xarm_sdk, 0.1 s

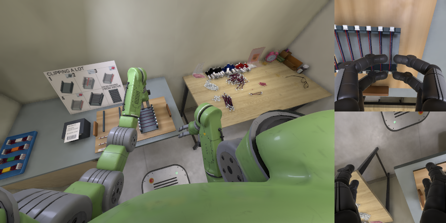R 282 -219 112, 9 -3 -100, 29 96 0, 126, tips 18 -79 144, 18 78 144, -18 78 144, -18 -78 144. L 567 15 85, 0 1 -100, 100 4 0, 9, tips 18 13 131, 18 -12 131, -18 -12 131, -18 13 131. Base. Camera 100 -18 713, 51 -13 -85, -25 -97 0
right.set_servo_cartesian([282.0, -219.4, 112.5, -180.0, 5.7, 163.3])
right.set_gripper_position(850)
right.move_thumb(18.4, -78.7, 144.2)
right.move_index(18.4, 78.3, 144.4)
right.move_middle(-18.4, 78.3, 144.4)
right.move_ring(-18.4, -78.3, 144.4)
left.set_servo_cartesian([566.8, 15.1, 84.7, -179.9, -0.4, 92.4])
left.set_gripper_position(61)
left.move_thumb(18.4, 12.7, 130.6)
left.move_index(18.4, -12.4, 130.7)
left.move_middle(-18.4, -12.3, 130.6)
left.move_ring(-18.4, 12.7, 130.7)
base.move(0.0, 0.0, 0.0)

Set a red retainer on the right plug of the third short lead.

right.set_servo_cartesian([282.0, -219.7, 112.3, -180.0, 5.7, 163.3])
right.move_thumb(18.4, -79.1, 143.9)
right.move_index(18.4, 78.6, 144.2)
right.move_middle(-18.4, 78.6, 144.2)
right.move_ring(-18.4, -78.7, 144.2)
left.set_servo_cartesian([572.6, -4.3, 85.2, -180.1, -0.1, 91.7])
left.move_thumb(18.4, 13.3, 130.6)
left.move_index(18.4, -12.2, 130.8)
left.move_middle(-18.4, -12.2, 130.7)
left.move_ring(-18.4, 13.3, 130.7)
base.move(-5.4, 13.0, 0.5)
